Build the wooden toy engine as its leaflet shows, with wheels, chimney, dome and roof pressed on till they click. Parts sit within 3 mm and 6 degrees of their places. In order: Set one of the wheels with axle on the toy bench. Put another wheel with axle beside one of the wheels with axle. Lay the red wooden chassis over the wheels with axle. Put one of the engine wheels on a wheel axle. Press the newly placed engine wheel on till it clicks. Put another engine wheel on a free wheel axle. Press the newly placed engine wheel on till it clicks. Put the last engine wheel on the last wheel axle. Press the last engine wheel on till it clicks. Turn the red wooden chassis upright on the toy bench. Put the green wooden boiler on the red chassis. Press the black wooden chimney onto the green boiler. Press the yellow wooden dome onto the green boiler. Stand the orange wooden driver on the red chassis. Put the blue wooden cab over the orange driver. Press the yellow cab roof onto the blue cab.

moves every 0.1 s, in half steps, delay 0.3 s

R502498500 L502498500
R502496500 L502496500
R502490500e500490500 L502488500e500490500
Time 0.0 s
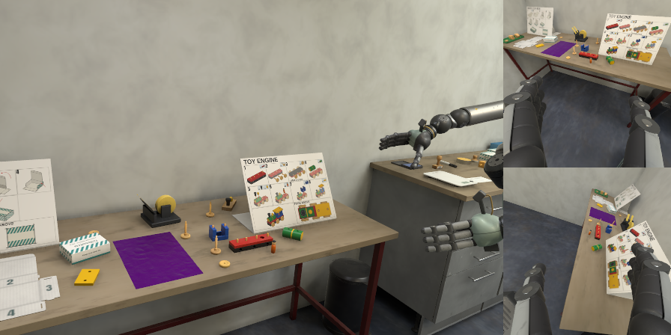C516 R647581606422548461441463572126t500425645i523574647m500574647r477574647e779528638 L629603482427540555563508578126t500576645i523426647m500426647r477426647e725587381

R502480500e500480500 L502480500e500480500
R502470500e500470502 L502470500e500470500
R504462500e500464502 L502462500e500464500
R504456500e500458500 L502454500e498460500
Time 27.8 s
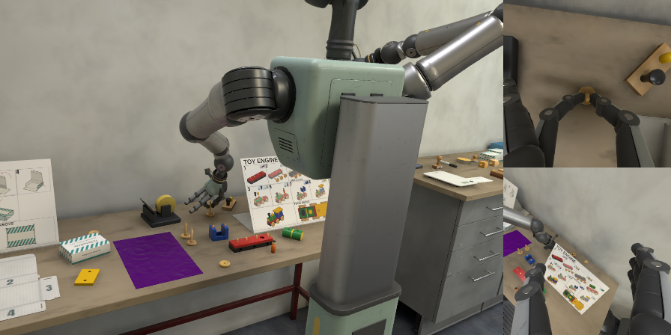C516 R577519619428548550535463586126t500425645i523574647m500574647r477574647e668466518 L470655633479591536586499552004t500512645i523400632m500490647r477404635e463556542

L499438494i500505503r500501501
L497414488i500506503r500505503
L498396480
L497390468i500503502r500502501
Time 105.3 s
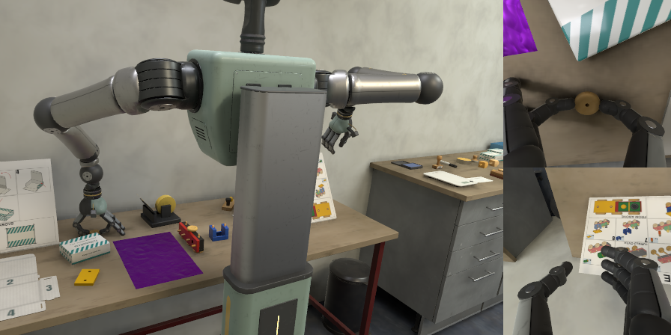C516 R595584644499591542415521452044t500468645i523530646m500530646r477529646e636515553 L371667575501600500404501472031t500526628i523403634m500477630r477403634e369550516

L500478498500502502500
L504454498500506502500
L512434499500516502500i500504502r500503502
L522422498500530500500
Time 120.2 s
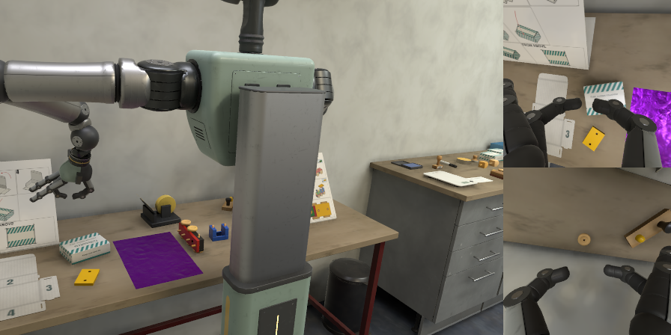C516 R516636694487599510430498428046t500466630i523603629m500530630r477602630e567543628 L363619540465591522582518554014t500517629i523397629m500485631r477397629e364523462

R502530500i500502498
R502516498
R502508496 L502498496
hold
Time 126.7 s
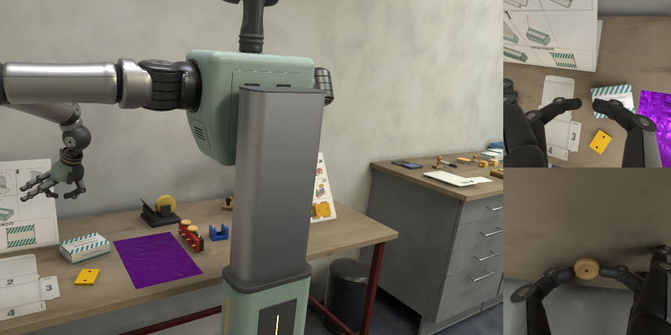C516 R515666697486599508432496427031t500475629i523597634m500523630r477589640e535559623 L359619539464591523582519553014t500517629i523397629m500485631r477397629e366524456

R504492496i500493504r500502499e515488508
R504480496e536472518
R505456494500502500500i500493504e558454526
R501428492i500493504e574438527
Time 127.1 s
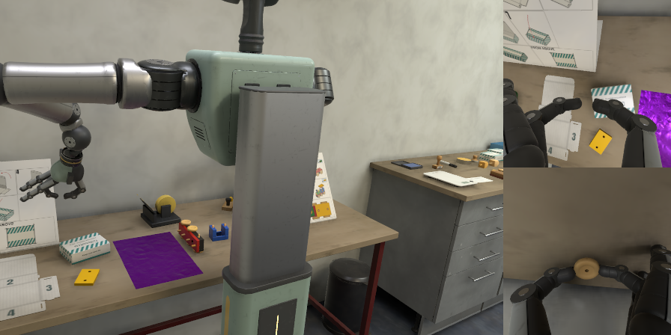C516 R515666697486599507432495427031t500475629i523593636m500523630r477587642e535558623 L359619539464591523582519553014t500517629i523397629m500485631r477397629e366524456

R497404486500498500500i500493504e580426520
R492390475e575422513
R487382465i500494503e570424507
R483386452498496500500e558432502
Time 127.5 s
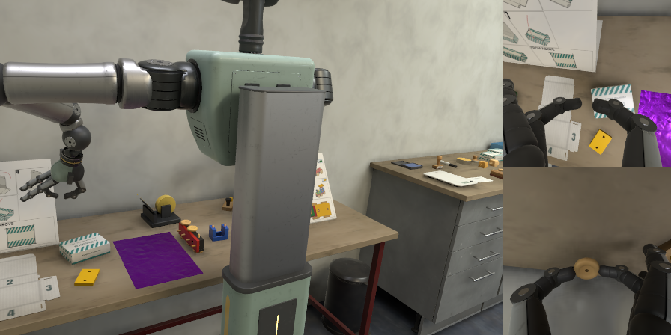C516 R516657697486599508431496428031t500475629i523585641m500523630r477588640e549548629 L360619539464591523582519553014t500517629i523397629m500485631r477397629e366524456

R480394442498494500500
R475400431500494502500
R470408419504494502500
R467416410508494503500
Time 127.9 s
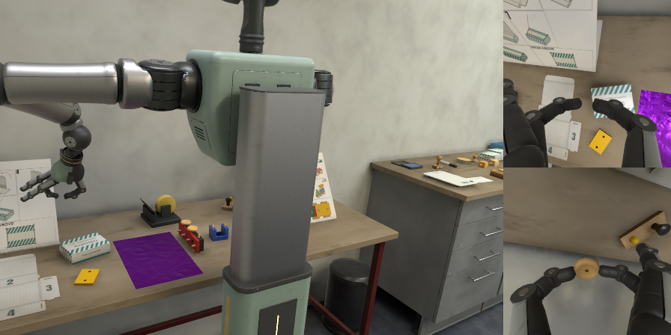C516 R513632690486599509432497426031t500475629i523579645m500523630r477589640e567531631 L360619539464591523582519553014t500517629i523397629m500485631r477397629e366524456

R466426402510494505500
R462438396510494505500
R461448392510494505500e515480493
R457456387507494507500e502482498
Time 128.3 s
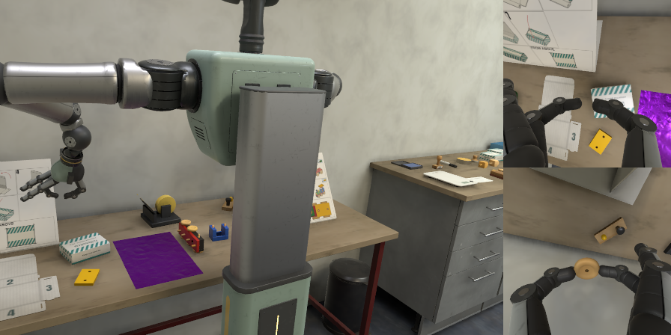C516 R507611673484598512435499424031t500475629i523578645m500523630r477589640e579522628 L360619539464591523582519553014t500517629i523397629m500485631r477397629e366524456

R459466389503494506500e485488505
R457474385502492504500e471486511
R456480381502492504500e456470516
R457490383500494504500e444472519
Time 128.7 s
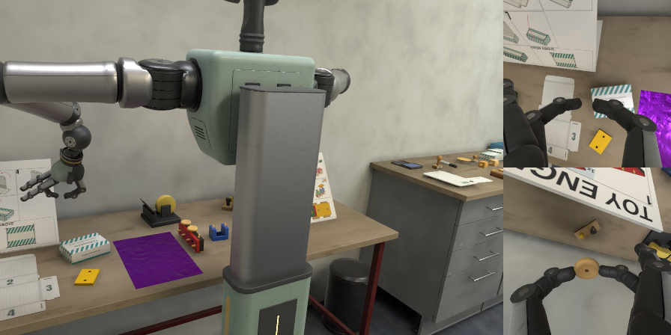C516 R498599650479596520439503421031t500475629i523578645m500523630r477589640e584518626 L360619539464591523582519553014t500517629i523397629m500485631r477397629e366523456

R458498381496494504500e426464519
R458508381494494503500e408470517
R457514385492496501500e392486515
R459522387490494497500e378488510
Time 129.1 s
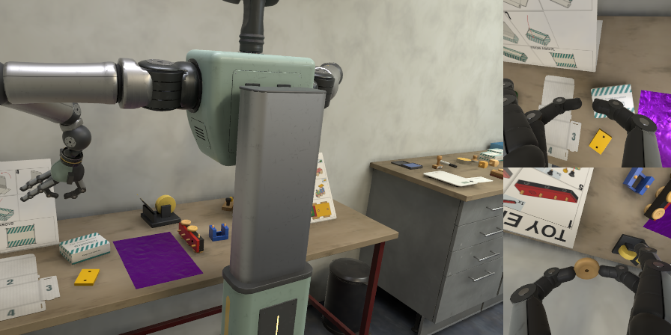C516 R489595625475595520443502418031t500475629i523578645m500523630r477589640e575513628 L360619539464591523582519553014t500517629i523397629m500485631r477397629e366524456

R459532387490494495500e363484500
R461542392491494493500e360500490
R460552394491494489500
R464560400491494489500
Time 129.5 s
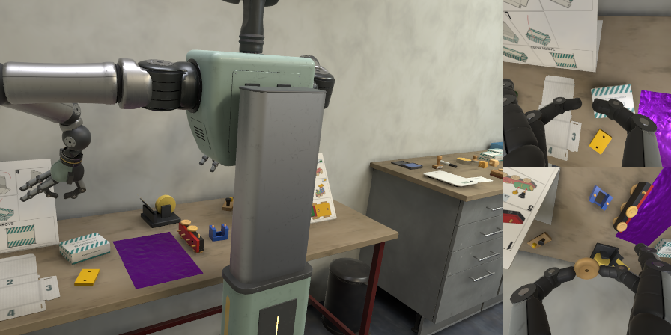C516 R479598599474596514446498416031t500475629i523578645m500523630r477589640e552508632 L359619539464591523582519554014t500517629i523397629m500485631r477397629e366524456

R467572406493496491500
R472584417495496493500
R479592432498494496500
R485592446e443576464
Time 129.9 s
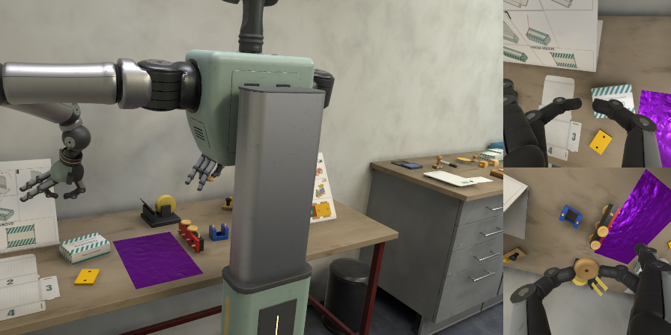C516 R470610576481598507450496414031t500475629i523578645m500523630r477589640e520512627 L359619539464591523582519554014t500517629i523397629m500485631r477397629e366524456

R490588461500498502500
R494576475e494574483
R499556488
R501538494
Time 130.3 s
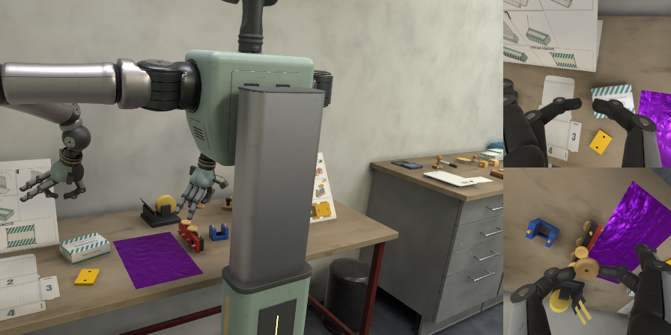C516 R464630560485599505452497412031t500475629i523578645m500523630r477589640e501529618 L359619539464591523582519553014t500517629i523397629m500485631r477397629e366524456

R502522496
R502512498
hold
hold
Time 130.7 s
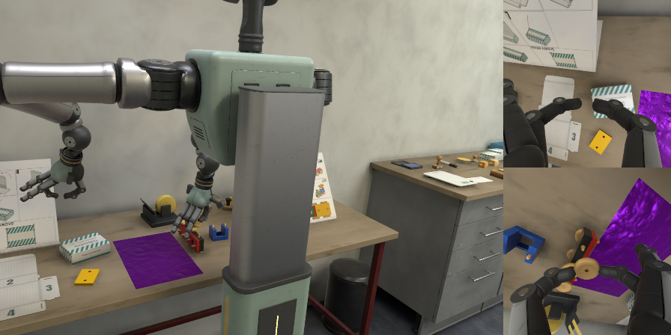C516 R463644557484599504452496412031t500475629i523578645m500523630r477589640e500542615 L359619539464591523582519553014t500517629i523397629m500485631r477397629e366523457

hold
hold
hold
hold
hold
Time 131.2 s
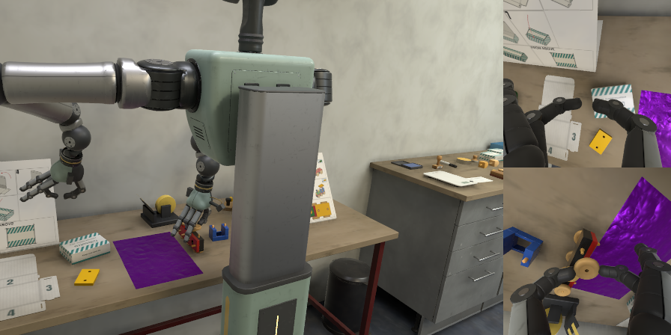C516 R463645557484599504452496412031t500475629i523578645m500523630r477589640e501543614 L359619539464591523582519553014t500517629i523397629m500485631r477397629e366523456

hold
hold
R502500502
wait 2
R506502501
R508504501500498498500
R510506499502498496500
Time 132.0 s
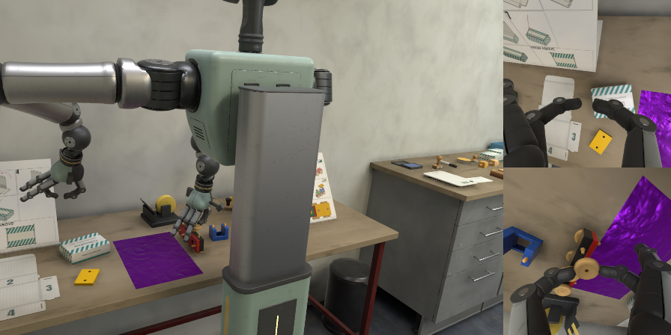C516 R463645557484599504452496412031t500475629i523578645m500523630r477589640e501543615 L359619539464591523582519553014t500517629i523397629m500485631r477397629e366523457

R512510499
R512512499502502498500
R510512499
R508508499
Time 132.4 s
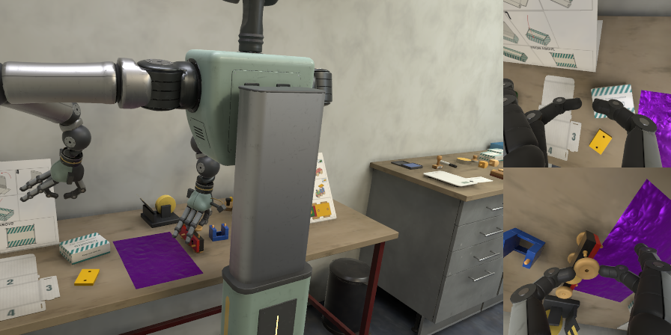C516 R464647557486599505453498412031t500475629i523578645m500523630r477589640e500543614 L359619539464591523582519553014t500517629i523397629m500485631r477397629e366523457

R504506498
hold
hold
hold
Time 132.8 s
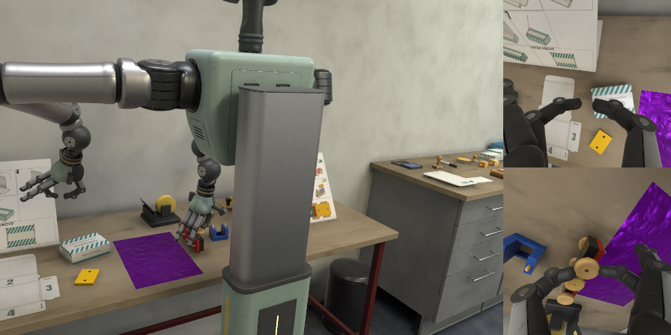C516 R466649557487599506452499412031t500475629i523578645m500523630r477589640e501545614 L359619539464591523582519553014t500517629i523397629m500485631r477397629e366523457

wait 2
R502500498502500500500t500508496m500489497
hold
R502502496502498500500
R504504498
R504504498502500500500
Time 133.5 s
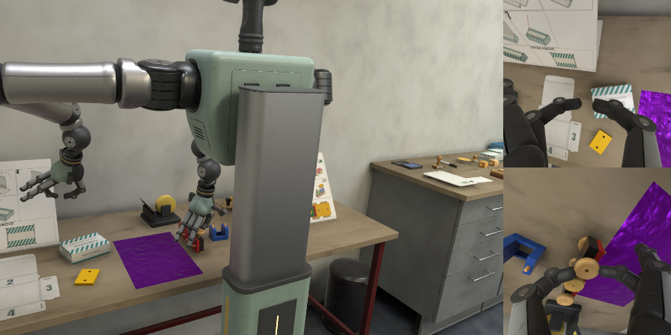C516 R466650557487599506452499412031t500475629i523578645m500523630r477589640e500546613 L359619539464591523582519553014t500517629i523397629m500485631r477397629e366523457

R504504500
R502498500500500500500m500488495
hold
hold
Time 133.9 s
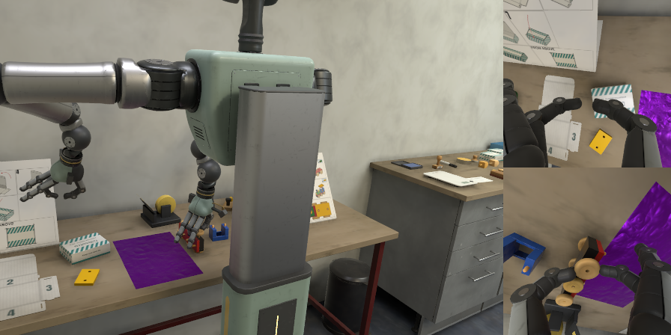C516 R466650557486599508453500412031t500475628i523578645m500524631r477589640e499546612 L359619539464591523582519553014t500517629i523397629m500485631r477397629e366523457

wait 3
R504498498
R504496498500500502500
R504496498497500508500
R504496498497500510500
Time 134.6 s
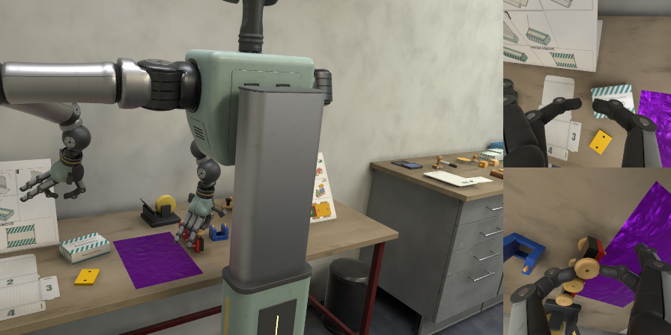C516 R465650557487599508453500412031t500475628i523578645m500524631r477589640e499546613 L359619539464591523582519553014t500517629i523397629m500485631r477397629e366523457

R506498501497500508500
hold
hold
hold
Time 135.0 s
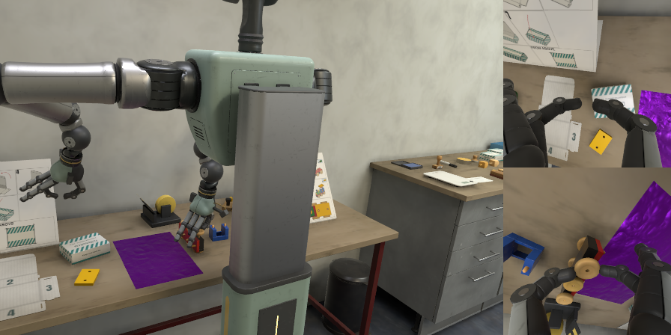C516 R466650557482598506453497412031t500475628i523578645m500524631r477589640e502546614 L359619539464591523582519553014t500517629i523397629m500485631r477397629e366523457

hold
R502500498t500507498m500487494
R502502498
R502504498
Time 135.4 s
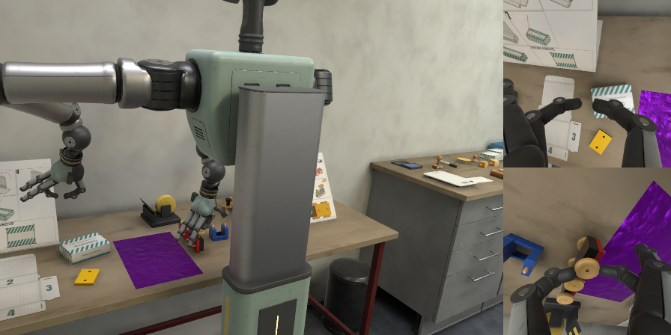C516 R466650557481598505453496412031t500475628i523578645m500524631r477589640e503547615 L359619539464591523582519553014t500517629i523397629m500485631r477397629e366523456

R502504498
R502504498
R502504500
R502506500
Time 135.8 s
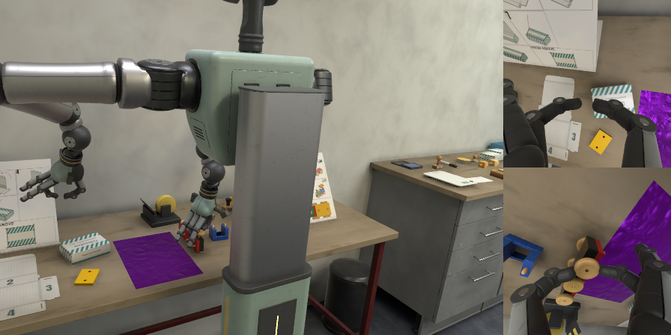C516 R466650557481598505453496412031t500475629i523578645m500524631r477589640e503547615 L359619539464591523582519553014t500517629i523397629m500485631r477397629e366523457

R502506500
R502506500
R502504500
R502504498
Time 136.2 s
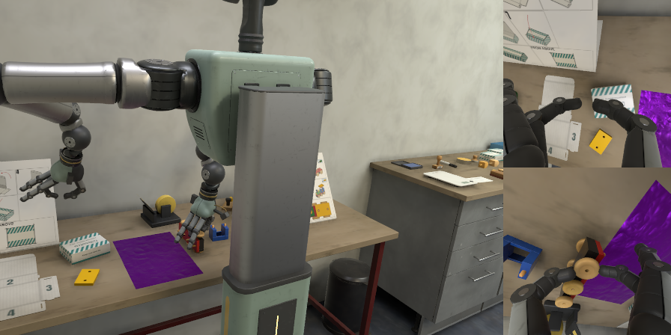C516 R466652557481598505453496412031t500475629i523578645m500523631r477589640e504548615 L359619539464591523582519553014t500517629i523397629m500485631r477397629e366523457

R502506498
R502498500
hold
hold
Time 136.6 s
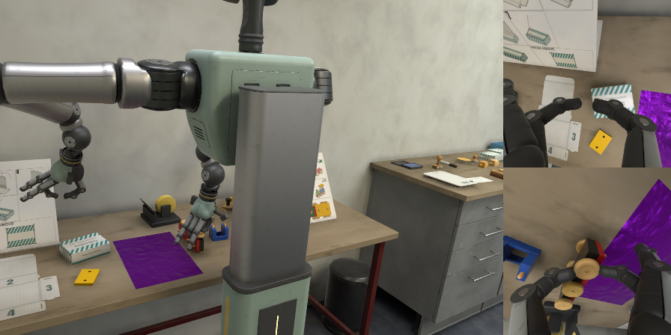C516 R466652557481598505453496412031t500475628i523578645m500523630r477589640e504549615 L359619539464591523582519553014t500517629i523397629m500485631r477397629e366523457

hold
hold
hold
Rt500504498m500493497
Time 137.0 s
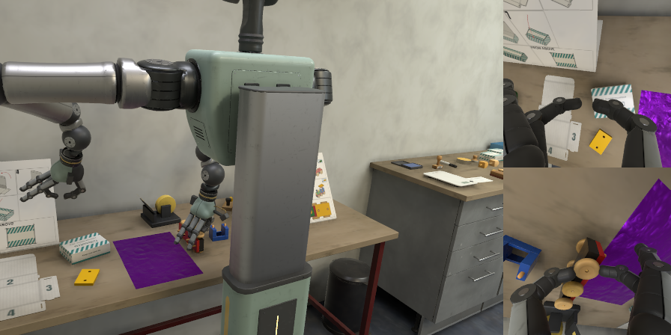C516 R466652557481598505453496412031t500475629i523578645m500523630r477589640e504548615 L359619539464591523582519553014t500517629i523397629m500485631r477397629e366523457

Rt500501500m500498500
Rt500499500m500500501
Rm500501500
Rt500499500
Rt500499500
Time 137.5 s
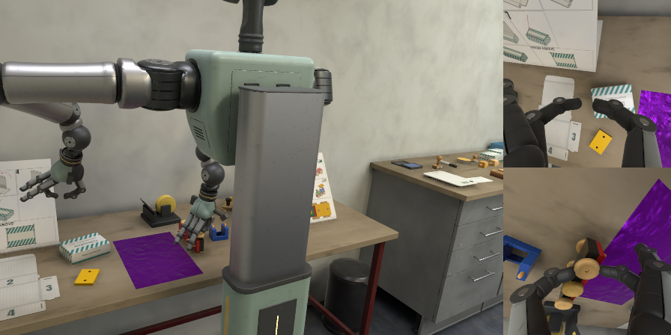C516 R466652557481598505453496412032t500474628i523578645m500524631r477589640e504548615 L359619539464591523582519553014t500517629i523397629m500485631r477397629e366523457

Rt500495501m500503500
Rt500494501m500504500
Rt500496500i500502499r500501499
Ri500513493r500507495
Ri500517491r500510492
Ri500516490r500510492
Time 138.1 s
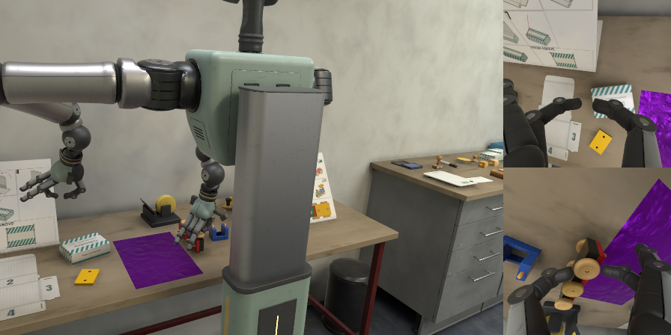C516 R466652557481598505453496412039t500470629i523578645m500528631r477589640e504549615 L359619539464591523582519553014t500517629i523397629m500485631r477397629e366523457

Ri500512491r500507494
Ri500507494
Ri500508493r500507494
Rr500504496
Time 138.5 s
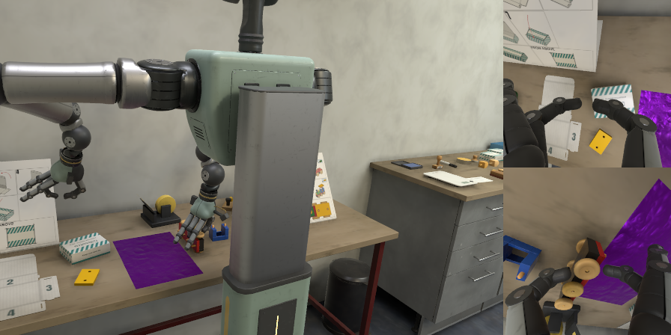C516 R466652557481598505453496412043t500469628i523594636m500530631r477595635e504549615 L359619539464591523582519553014t500517629i523397629m500485631r477397629e366523457

Ri500504496r500503497
R504496498i500504496
R504490498
R502484500i500504496
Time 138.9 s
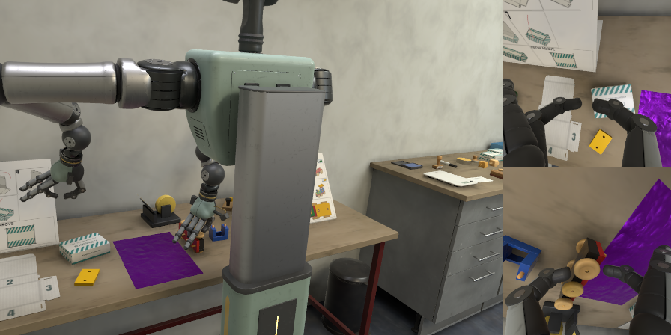C516 R466652557481598505453496412043t500468629i523599632m500530631r477601631e504549615 L359619539464591523582519553014t500517629i523397629m500485631r477397629e366523457

R502482500
R502484498t500504500i500504497m500497500
R505492494t500508500m500494500
R505498492t500511500m500491500
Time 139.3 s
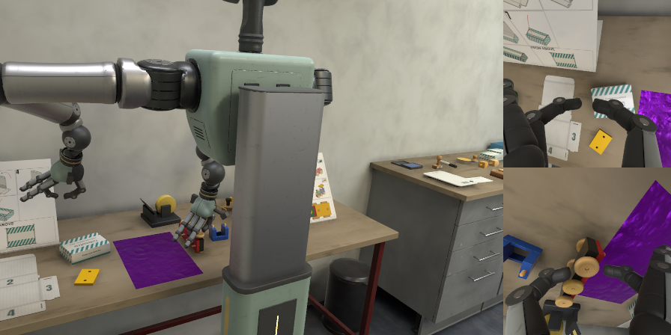C516 R466651557481598505453496412043t500468629i523599632m500530631r477602629e504548615 L359619539464591523582519553014t500517629i523397629m500485631r477397629e366523457

Rt500511500m500489500
Rt500509500m500493500
Rt500506500m500495500
Rt500496499m500497499
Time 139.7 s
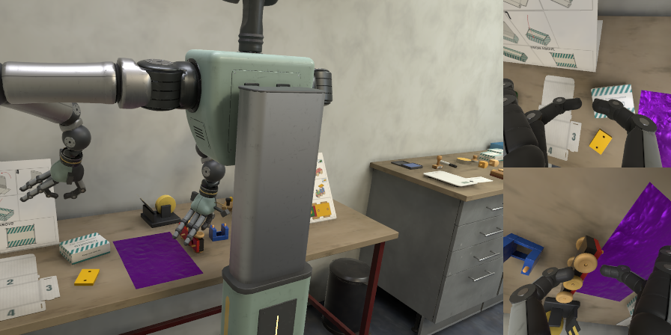C516 R466649556481598505453496412032t500474629i523602630m500524631r477602629e503547615 L359619539464591523582519553014t500517629i523397629m500485631r477397629e366523457

Rt500501497i500497502m500488494r500497503
Rt500499500i500500499m500498500r500501500
Rt500504501i500501499
R502500498t500505498i500500501m500495498r500499500
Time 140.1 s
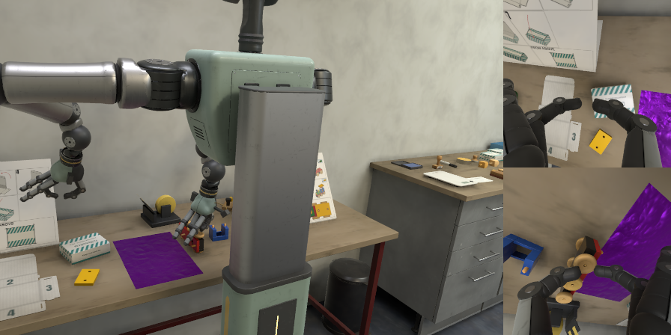C516 R466649556481598505453496412017t500482629i523603629m500517631r477602629e503547615 L359619539464591523582519553014t500517629i523397629m500485631r477397629e366523457

R502504500t500511495i500497503m500485492r500496503
R502504500t500501500i500501500m500502501r500503498
R504504500m500508504r500502498
R504504498r500506495
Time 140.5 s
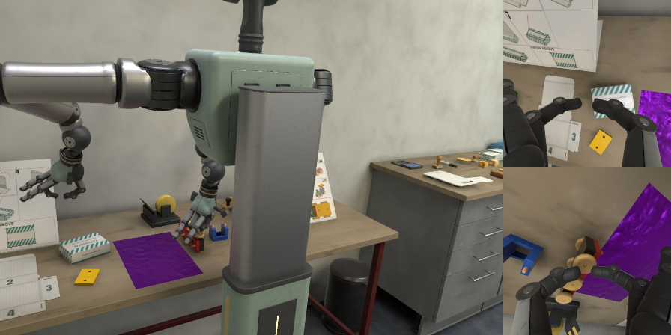C516 R466649556481598505453496412011t500483629i523602629m500512629r477601631e503547615 L359619539464591523582519553014t500517629i523397629m500485631r477397629e366523457

R502506498i500501499
R502506500t500498501
R502506500t500498502
R502508500
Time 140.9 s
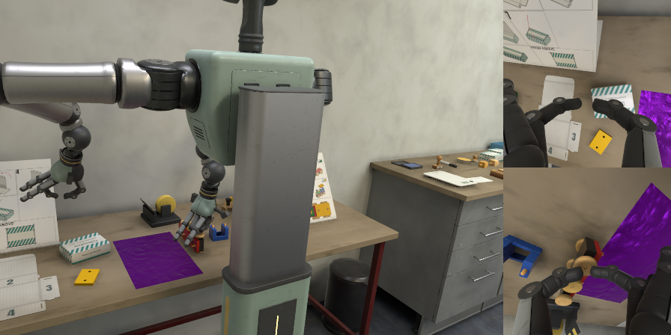C516 R466650556481598505453496412010t500485628i523602629m500513630r477598633e503548615 L359619539464591523582519553014t500517629i523397629m500485631r477397629e366523457

R502510500t500498503m500502502
R502512500
R502498500t500497504
Rm500502503
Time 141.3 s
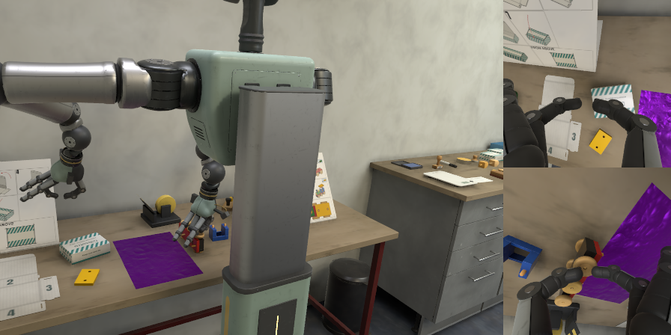C516 R466650556481598505453496412011t500485627i523603629m500513629r477603629e503548615 L359619539464591523582519553014t500517629i523397629m500485631r477397629e366523457

R502502500
Rt500497503
hold
hold
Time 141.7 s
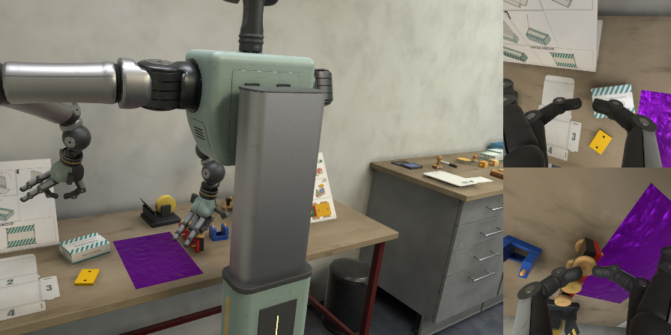C516 R466650556481598505453496412012t500484628i523603629m500515631r477603629e503548615 L359619539464591523582519553014t500517629i523397629m500485631r477397629e366523457

Rt500497503
Lt500503503i500502502m500498503r500502502
Lt500516513i500509507m500484512r500509507
Lt500536518i500519513m500462517r500519513
Rt500497504 Lt500550513i500523514m500449512r500523514
Lt500544504i500520511m500462504r500520511
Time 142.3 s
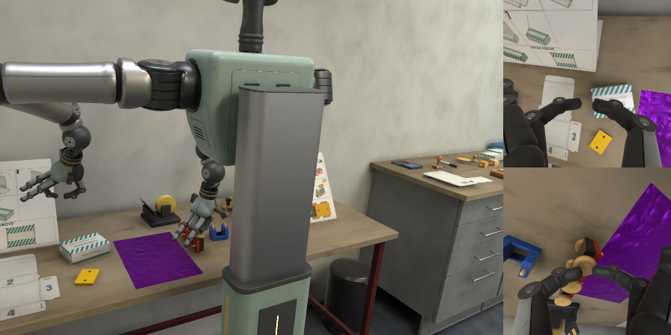C516 R466650556481598505453496412012t500484629i523603629m500514631r477603629e503548615 L359619539464591523582519553015t500517630i523398629m500484631r477397629e366523457

Li500512506m500481499
Rt500496503m500501500 Lt500514497m500490498
hold
hold
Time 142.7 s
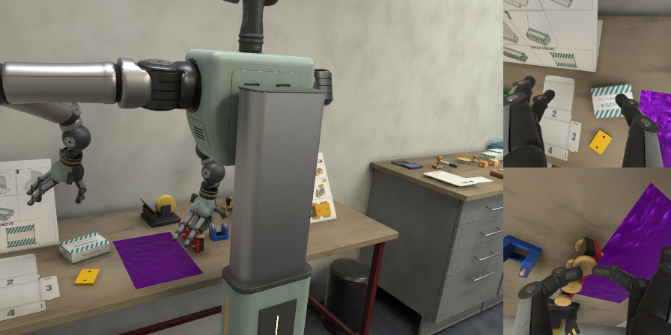C516 R466650556481598505453496412012t500485629i523603629m500515631r477603629e503548615 L359619539464591523582519553108t500562648i523420644m500436649r477420644e366523457

R502500500
R502494502t500496503m500499499
R503482512t500496503
R505466527m500499500
